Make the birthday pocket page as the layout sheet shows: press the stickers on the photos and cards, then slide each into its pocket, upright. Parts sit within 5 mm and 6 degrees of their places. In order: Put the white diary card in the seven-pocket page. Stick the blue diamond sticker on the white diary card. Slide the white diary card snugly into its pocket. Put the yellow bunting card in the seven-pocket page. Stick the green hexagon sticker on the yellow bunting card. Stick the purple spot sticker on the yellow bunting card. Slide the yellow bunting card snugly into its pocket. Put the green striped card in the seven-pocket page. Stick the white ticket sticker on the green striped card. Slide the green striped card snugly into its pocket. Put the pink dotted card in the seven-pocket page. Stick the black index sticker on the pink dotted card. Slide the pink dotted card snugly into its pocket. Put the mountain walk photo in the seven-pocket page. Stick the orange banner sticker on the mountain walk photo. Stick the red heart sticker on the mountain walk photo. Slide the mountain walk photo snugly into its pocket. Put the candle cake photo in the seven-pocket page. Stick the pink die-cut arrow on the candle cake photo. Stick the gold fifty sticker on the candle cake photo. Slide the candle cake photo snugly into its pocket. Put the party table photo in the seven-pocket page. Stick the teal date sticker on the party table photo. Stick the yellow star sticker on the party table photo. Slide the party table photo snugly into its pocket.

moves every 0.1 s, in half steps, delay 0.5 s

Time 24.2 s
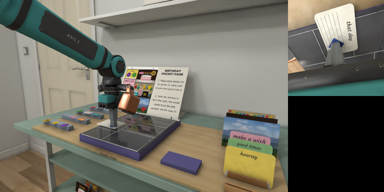C511 R471562418500600501552500585000

R480496515501498502540
R491498504501500502526
hold
R499498498500500500500
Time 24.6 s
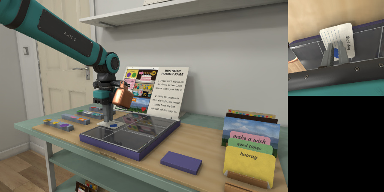C511 R463559425500600500550500586023

R499498498
hold
hold
R499506498
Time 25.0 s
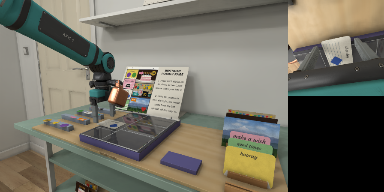C511 R459559429500600500549500587088

R498514501
R498520501
R498518501
R497512499
R499506498
hold
